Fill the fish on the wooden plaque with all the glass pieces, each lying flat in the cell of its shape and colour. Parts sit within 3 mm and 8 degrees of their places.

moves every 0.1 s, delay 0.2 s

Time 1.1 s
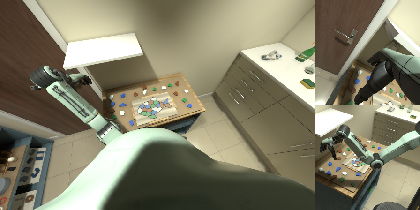C558 R381630357500600500481500598115t519487648i527625649m505626650r484626645e441632292

hold
Rm500498500
Ri497500500m500477498r500488501
Ri495500500m501448482r500451492
Ri494500499m502437455r502431465
Ri495500499m502456451r503443438
Rm502483467r504475447
Rm501496487
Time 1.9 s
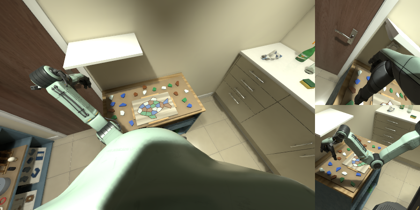C558 R381630357500600500481500598090t519487648i522623649m506570628r483573633e441632291

Rm500499493r500500492
Ri500501500m500500494
R501502500t500503501i500498500m500500496
R502505499t500507501i500494500
R506514496500501500500t500510501i500491500
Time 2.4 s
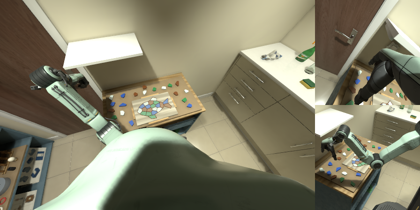C558 R381630357500600500481500598080t520487648i520620650m508553590r487548580e441632291

R511526493500503500500t500510500i500491499
R517540489500504500500t500510500i500491500
R521549487500504500500t500510500i500491500
R523554486500505500500t500511500i500490500
R523555486500505500500t500511500i500490500
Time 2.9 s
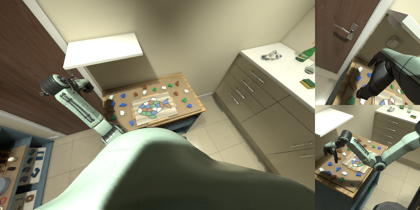C558 R385641354500600500485500599060t520501649i520607650m508553590r487548580e447639286

R523556485500505500500t500511500i500495500
R523555485500505500500t500499500i500499500
R521550487500505500500t500509499i501488499m500500498r500501498
R518541489500504500500t499500500i500498500m500499500r500501500
R512529493t500503500m500500501r500500501
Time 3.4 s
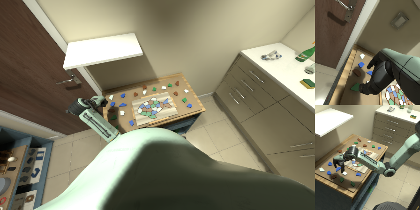C558 R399674346500600500495500600041t520514649i520595650m508553590r487548580e469656270

R506516496500501500500m500500501
R502506498t500501500
R501502499
hold
hold
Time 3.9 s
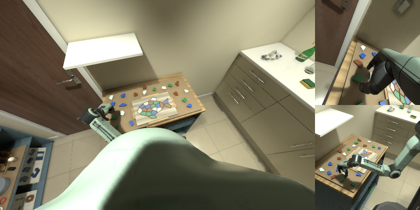C558 R404685343500600500498500600036t520518649i520593650m508552590r487548580e475658266

hold
B500500498
B500500493
B500500486
B500500479
R501500501 B500500472
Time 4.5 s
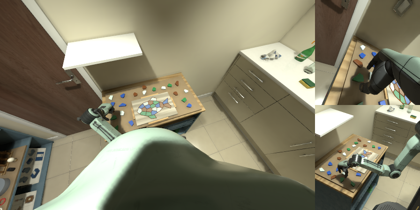C558 R404685343500600500498500600036t519518649i520593650m508552590r487548580e475658266

B500500466
R501500501500501500500 B500500460
B500500454
B500500450
B500500446
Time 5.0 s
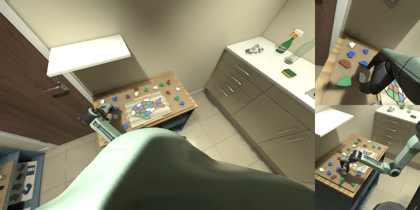C558 R404685344500600500499500600036t519518649i520593650m508552590r487548580e475658267

B500500442
B500500438
B500500436
B500500434
B500500433
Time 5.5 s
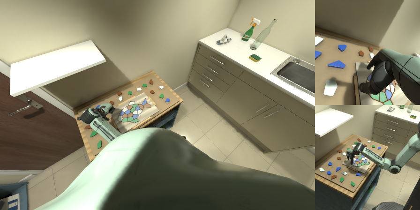C558 R404685344500600500499500600036t519518649i520593650m508552590r487548580e475658266

B500500432
B500500432
B500500434
B500500436
B500500438
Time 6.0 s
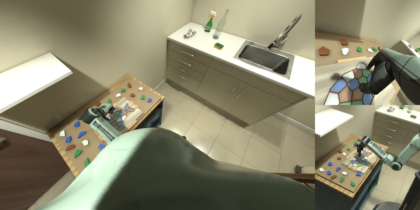C558 R404685344500600500499500600036t519518649i520593650m508552590r487548580e475658266

B500500441
B500500445
B500500449
B500500454
B500500459
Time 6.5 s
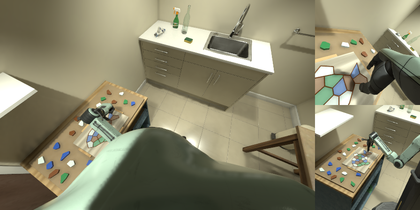C558 R404685344500600500499500600036t519518649i520593650m508552590r487548580e475658267

B500500465
B500500471
B500500478
R499500499 B500500485
B500500492
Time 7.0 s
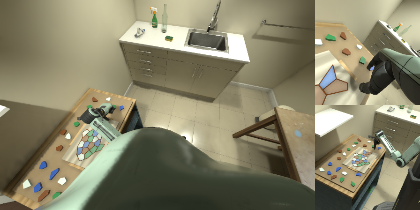C558 R404685344500600500499500600036t519518649i520593650m508552590r487548580e475658266

B503500498
B513500500
B527500501
B539500501
R499502504 B544500501
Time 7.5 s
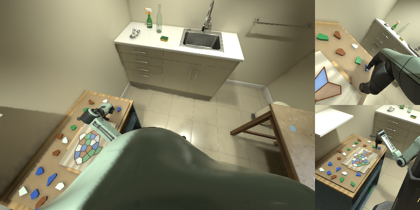C557 R404685344500600501499499600036t519518649i520593650m508552590r487548580e474658270

B543500500
B535500500
B521500500
B506500501
B500500505
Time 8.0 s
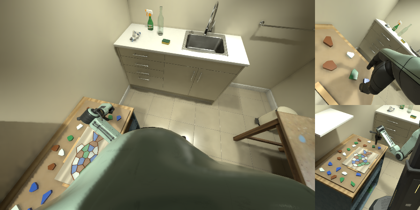C558 R404685343500600500499500600036t519518649i520593650m508552590r487548580e474658266

B499500512
B500500519
B500500526
R499501500500499500500 B500500532
B500500538
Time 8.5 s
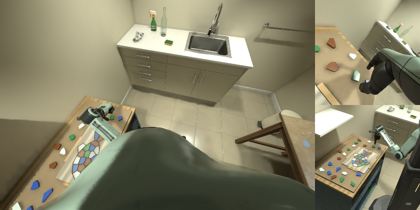C558 R404685343500600500499500600036t519518649i520593650m508552590r487548580e474658266

B500500543
B500500549
B500500553
B500500557
B500500561
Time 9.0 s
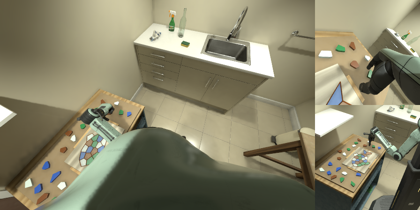C558 R404685343500600500498500600036t519518649i520593650m508552590r487548580e474658265

B500500564
B500500565
R500500500 B500500567
B500500568
B500500568
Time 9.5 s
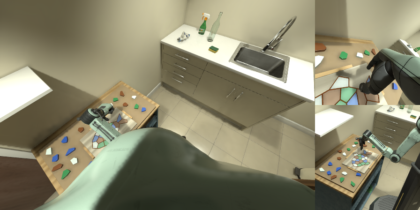C558 R404685343500600500498500600036t519518649i520593650m508552590r487548580e474658265

B500500567
B500500566
B500500564
B500500561
B500500558
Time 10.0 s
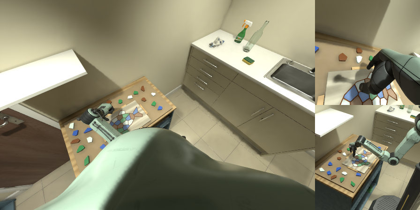C558 R404685343500600500498500600036t519518649i520593650m508552590r487548580e475658266

B500500554
B500500549
B500500544
B500500538
B500500532
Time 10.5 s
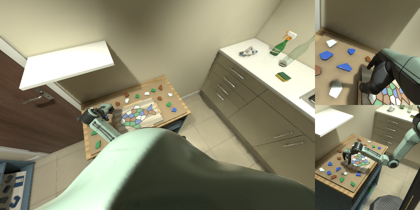C558 R404685343500600500498500600036t519518649i520593650m508552590r487548580e475658266

B500500527
R501500501 B500500520
B500500513
B500500506
hold
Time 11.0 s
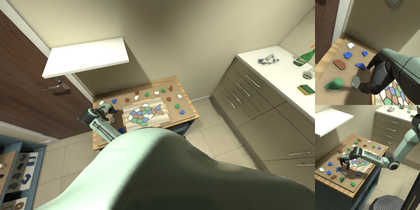C558 R404685343500600500498500600036t519518649i520593650m508552590r487548580e475658266

hold
R500502500t500499500i500502500
R500504500
R500509500
R500515500
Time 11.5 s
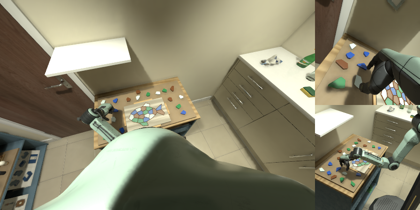C558 R404685343500600500498500600036t519518649i520594650m508552590r487548580e475658266

R500517499500501500500
R500515499
R500510500
R500505500
hold
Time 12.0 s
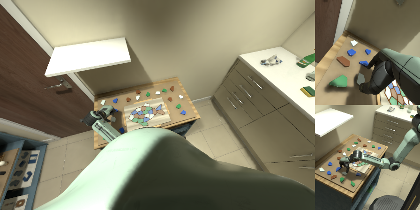C558 R404693343500600500499500600037t519518649i520595650m508552590r487548580e476659265

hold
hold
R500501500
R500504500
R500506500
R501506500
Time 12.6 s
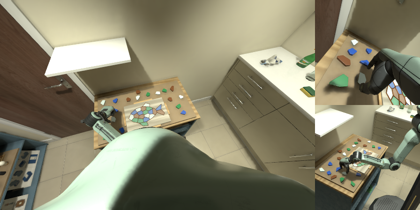C558 R404694343500600500499500600037t519518649i520595650m508552590r487548580e477659264

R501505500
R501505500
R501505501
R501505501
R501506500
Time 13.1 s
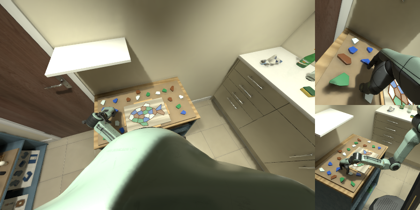C558 R404698343500600500499500600037t519518649i520595650m508552590r487548580e477659264

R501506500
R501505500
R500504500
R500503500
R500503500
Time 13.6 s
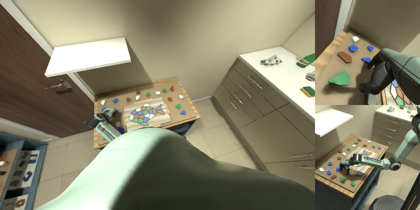C558 R405701343500600500499500600037t519518649i520595650m508552590r487548580e478659264

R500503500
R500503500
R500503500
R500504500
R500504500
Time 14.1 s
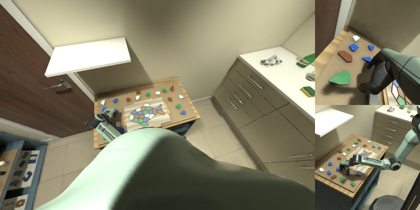C558 R405702343500600500499500600037t519518649i520595650m508552590r487548580e478659263

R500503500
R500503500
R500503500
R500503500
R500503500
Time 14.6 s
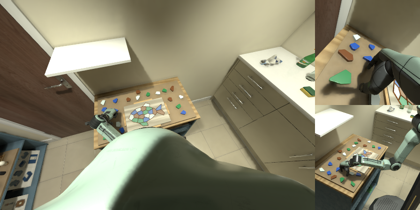C558 R405705343500600500499500600037t519518649i520595650m508552590r487548580e479660263

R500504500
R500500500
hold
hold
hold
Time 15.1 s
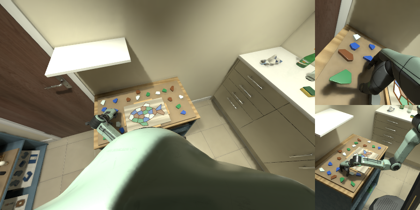C558 R404705344500600500499500600037t519517649i520595650m508552590r487548580e479660263

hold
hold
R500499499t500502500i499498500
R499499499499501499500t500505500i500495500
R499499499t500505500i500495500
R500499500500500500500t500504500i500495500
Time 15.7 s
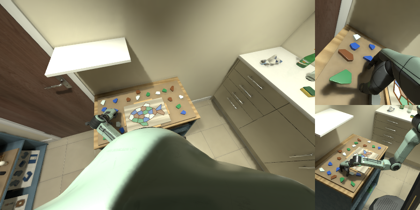C558 R405705343500600500499500600037t519518649i519595650m508552590r487548580e479660263

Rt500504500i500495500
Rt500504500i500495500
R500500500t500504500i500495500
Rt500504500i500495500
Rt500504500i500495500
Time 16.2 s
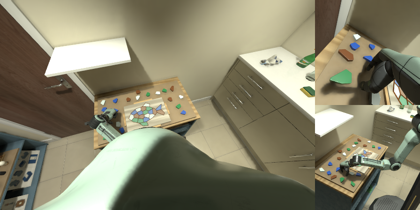C558 R404704343500600500499500600026t519525649i520587650m508552590r487548580e478659263

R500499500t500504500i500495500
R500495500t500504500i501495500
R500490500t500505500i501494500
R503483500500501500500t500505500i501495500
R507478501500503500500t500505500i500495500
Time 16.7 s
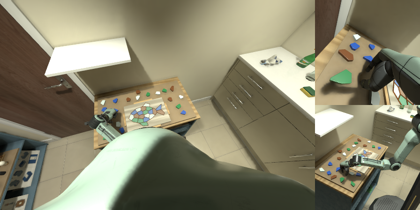C558 R404703343500600500499500600015t519531649i521579650m508552590r487548580e478659264

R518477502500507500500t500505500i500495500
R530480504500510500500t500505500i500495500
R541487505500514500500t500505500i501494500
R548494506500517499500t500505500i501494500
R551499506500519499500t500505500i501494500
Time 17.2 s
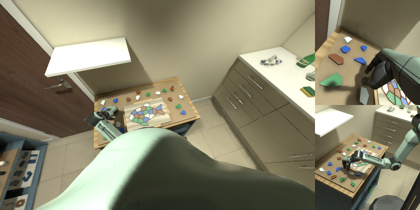C558 R412693344500600500509500600004t520538649i521571650m508552590r487548580e480660263

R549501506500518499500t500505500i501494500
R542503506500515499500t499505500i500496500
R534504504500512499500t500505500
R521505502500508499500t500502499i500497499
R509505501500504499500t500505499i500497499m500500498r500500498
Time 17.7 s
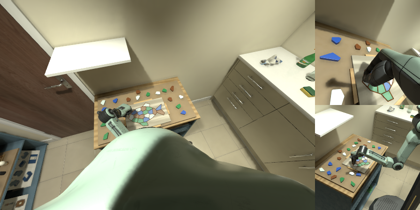C558 R437692348500600500540500592000t520546649i522563651m508552590r487548580e487661260

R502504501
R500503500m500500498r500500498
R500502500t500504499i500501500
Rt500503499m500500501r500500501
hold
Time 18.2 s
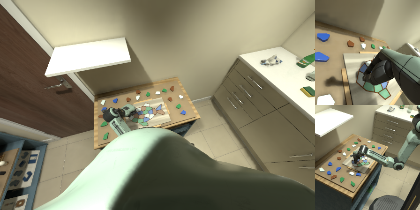C558 R443694349500600500546500589000t519546650i522561650m508552587r487548578e489662260

Rt500503499
Rt500503499i500502500m500500501
Rr500500501
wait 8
Rt500503499
hold
R500499500t500502499i500503501
R497498498500499500500t500493500i499512502
R491496495500496500500t500480500i497525502
R480494488500490500500t500474500i497529500
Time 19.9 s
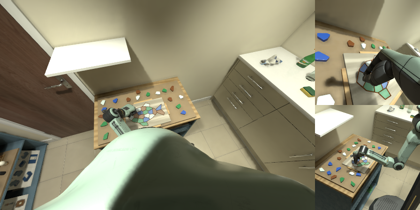C558 R443694349501600500546500589000t519546649i523563651m508552589r487548580e489662260

R470494481500484500500t500481499i497524498
R461498476499480500500i499510498
R457501474499479501500
R462505477500481501500
R471507483500485501500
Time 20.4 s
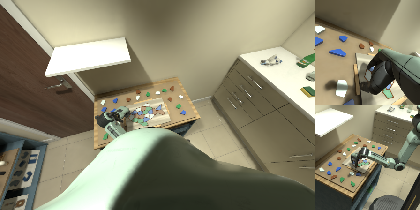C558 R430692341501600500525500597034t519520649i519594651m508552589r487548580e489662258

R483508490499491501500
R493508496499496501500t501501500
R498506499
R500504500
R500502500
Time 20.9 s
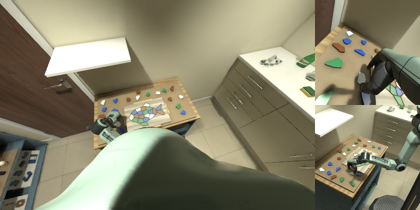C558 R417695332501600500502500600035t519519648i520593650m508552589r487548580e489662255

hold
hold
R500508500
R500516500
R501516499
